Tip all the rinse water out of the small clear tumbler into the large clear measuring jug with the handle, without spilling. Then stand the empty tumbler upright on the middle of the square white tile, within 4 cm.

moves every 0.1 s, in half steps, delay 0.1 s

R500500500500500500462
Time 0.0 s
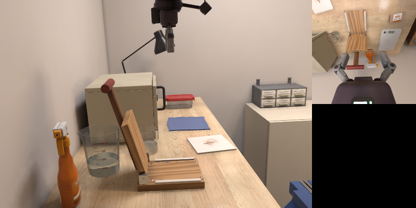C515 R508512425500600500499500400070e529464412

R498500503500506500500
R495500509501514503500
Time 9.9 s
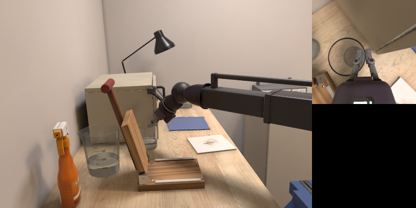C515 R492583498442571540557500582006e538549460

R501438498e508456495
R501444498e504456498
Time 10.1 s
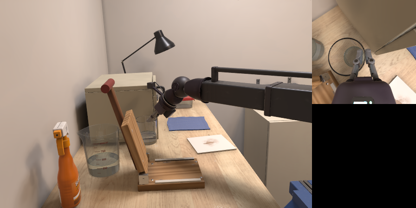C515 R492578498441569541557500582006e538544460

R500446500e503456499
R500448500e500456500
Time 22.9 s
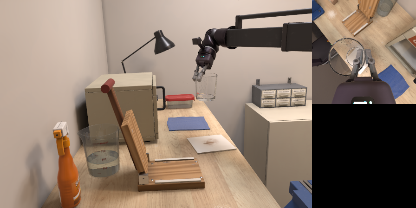C515 R540543501455571446423499563006e573508505

R512500507
R503498502
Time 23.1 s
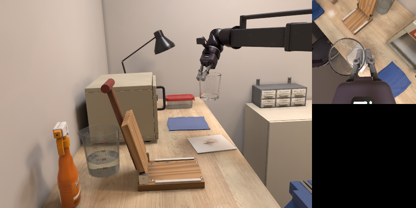C515 R542543502454571446424500565006e575508506

hold
hold
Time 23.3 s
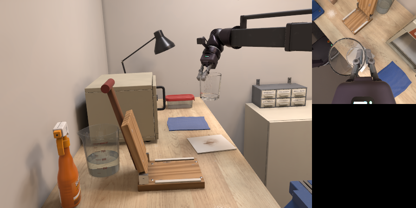C515 R542543502454571446424500564006e575508506

R500500500
R500506500e500508500
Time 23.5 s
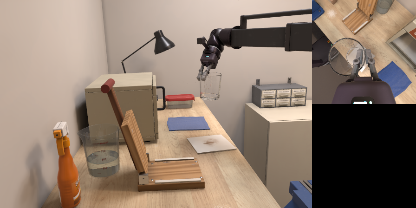C515 R542543503454571446424500564006e575508506

R500516500e500518500
R500528500e500532500
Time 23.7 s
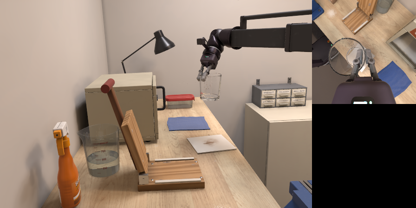C515 R542545503454571446424500564006e575510506

R500540500e500538500
R500550500e498544499
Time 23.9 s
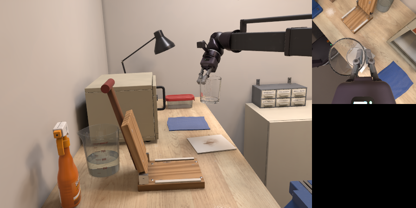C515 R542549503454571446424500564006e575514506

R500556500e498544496
R501554498e498544496
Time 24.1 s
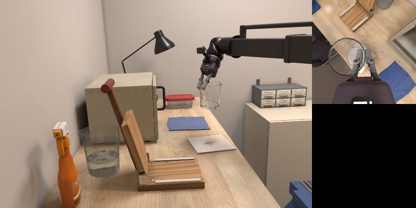C515 R542554503455572447424500564006e575519506

R501550498e500544500
R500550500e500544500
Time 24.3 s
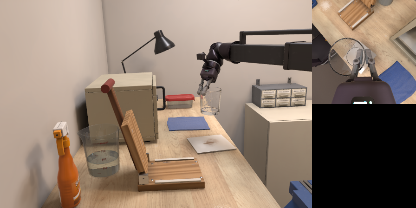C515 R542559502455572447424500564006e575524505

R500550500e499544502
R500552500e500544500
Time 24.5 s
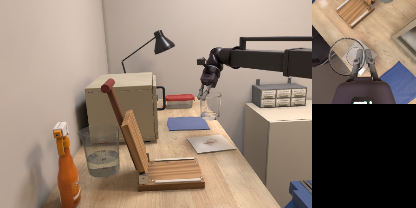C515 R542565502455572447424500564006e575529505

R500550500e500544500
R500550500e499544502
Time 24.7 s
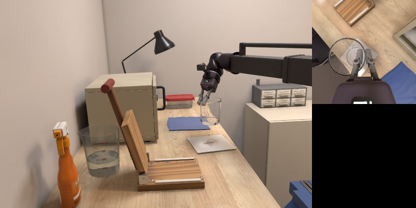C515 R542569502455572447424500564006e575534505

R500550500e500544500
R500550500e500544500
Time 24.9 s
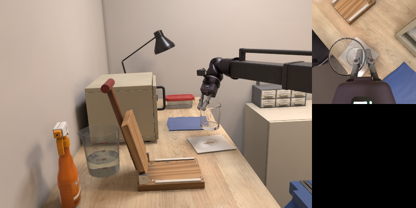C515 R542573502455572447424500564006e575537505

R500550500e500544500
R502550501e500544500
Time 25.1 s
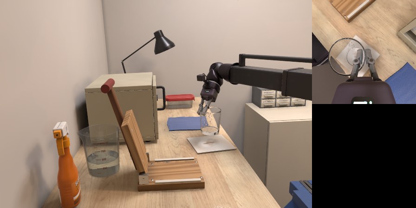C515 R542579502455572447424500564006e575544506

R502542501e502544504
R500532500e504538505
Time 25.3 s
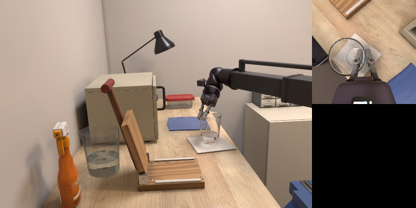C515 R542584502455571446424500564006e575549506

R500516500e501520503
Re500506500
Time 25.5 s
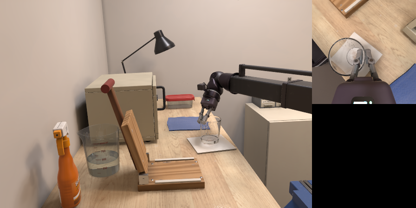C515 R542586503454571446424500564006e575552506

hold
hold
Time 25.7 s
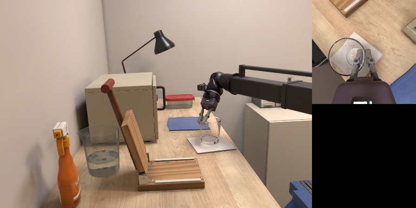C515 R542586502454571446424500564006e575552506

hold
hold
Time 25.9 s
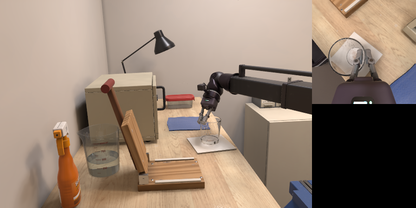C515 R542586503454571446424500564006e575552506

R500500500
R500502500
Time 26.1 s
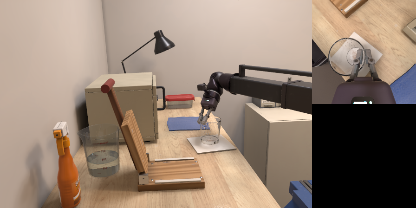C515 R542586503454571446424500564006e575552506

R500506500
R500508500
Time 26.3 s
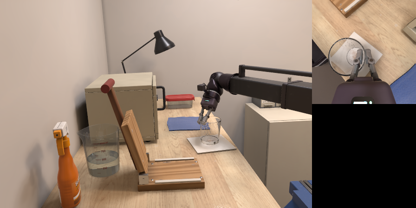C515 R542587503454571446424500564006e575552506

R500508500
R501506498
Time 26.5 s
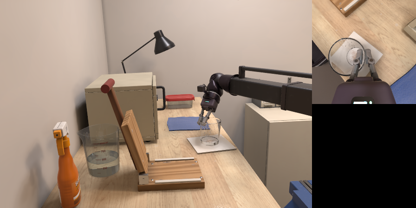C515 R542588502455571446423500564006e575553506

R500498500
hold
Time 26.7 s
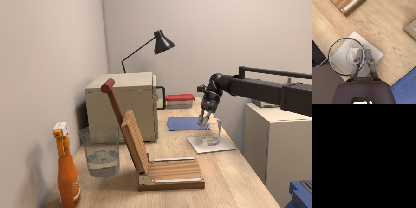C515 R542588503455571446424501564006e575553506

R500496500
hold
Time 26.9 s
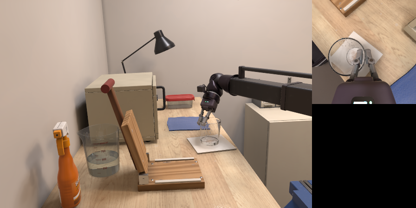C515 R542587502454571446423500564006e575553506

hold
R500500500500500500526
